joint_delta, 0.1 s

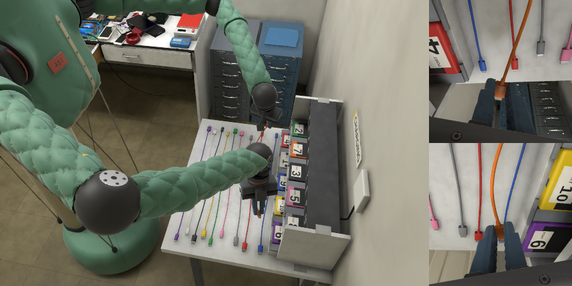R joints 95 32 -122 95 -103 72 -44, 823 -198 84, 11 -28 -95, 93 37 0, 11. L joints 74 37 -93 97 -118 92 -44, 800 187 89, 9 30 -95, -95 30 0, 15. Torso joints 792. Base. Camera 842 -772 1080, -17 63 -76, 97 23 -3

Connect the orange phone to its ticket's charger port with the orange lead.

R503482504510484489443489 L510525490529488477420485 T506 B500500500
